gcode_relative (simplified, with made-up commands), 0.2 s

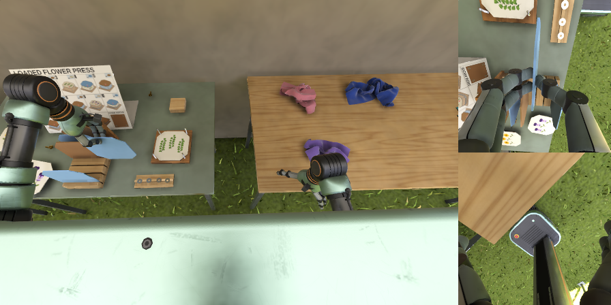R 300 -284 95, 0 -1 -100, -67 -74 1, 126, tips 0 -98 130, 12 96 133, -12 96 132. L 459 443 251, 4 0 -100, -100 1 -4, 0, tips 0 7 145, 12 -8 146, -12 -7 146. Base. Camera 115 -1 803, 45 -1 -89, -3 -100 0

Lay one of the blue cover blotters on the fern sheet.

T2 G91 G1 X12.1 Y-49.4 Z-9.2 A0.1 B-9.5 C-0.5 S0.0
